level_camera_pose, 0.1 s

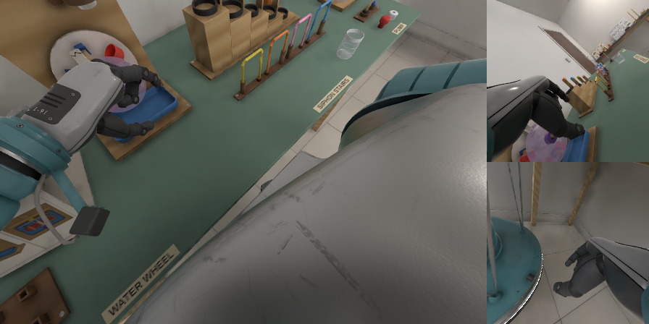R 115 732 119, 2 94 -33, -100 4 7, 26, tips 15 18 124, 15 75 126, 6 44 74. L -155 215 190, 17 79 58, -31 60 -73, 37, tips 15 -11 125, 15 -83 126, 7 -44 74. Base. Head -45 68. Camera 1134, 0 93 37, 100 0 0
R529683280502594467400504507026t500500500i500500500m500500500 L461554297517579558469560427037t500500500i500500500m500500500 B500500500 E500500

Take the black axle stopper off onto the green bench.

R525686275501595469400501498026m500500499 Li501500500m500500499
